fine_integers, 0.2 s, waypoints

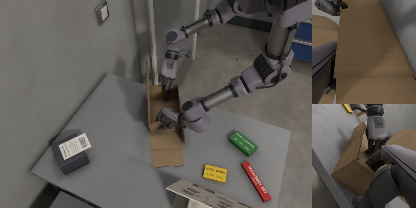R 236 -138 50, 28 12 -95, 27 94 19, 47, tips 14 16 124, 23 78 125, 5 77 125, -11 40 66, -27 38 60. L 318 53 24, 69 0 -73, -12 99 -12, 0, tips 11 -39 124, 21 -51 125, 5 -50 124, -12 -43 55, -28 -41 51. Base. Camera 424 706 1012, -9 -62 -78, -98 21 -5
23607,-13847,5017,4258,28336,2292,4707,1445,1562,12398,2329,7799,12533,500,7740,12506,-1127,3967,6584,-2710,3791,5982,31844,5287,2352,-2030,23773,-839,0,1055,-3913,12353,2076,-5119,12520,500,-5046,12416,-1184,-4344,5495,-2784,-4056,5056,0,0,0

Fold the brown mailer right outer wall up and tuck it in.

23649,-14143,4931,4110,28310,2199,4583,1460,1596,12386,2310,7793,12534,500,7438,12506,-1135,4029,6589,-2715,3789,5990,31677,5239,845,-1978,23975,-889,40,2063,-7587,10389,1893,-3298,11627,500,-3457,11433,-1164,-4253,5610,-2762,-4063,5049,3,6,0
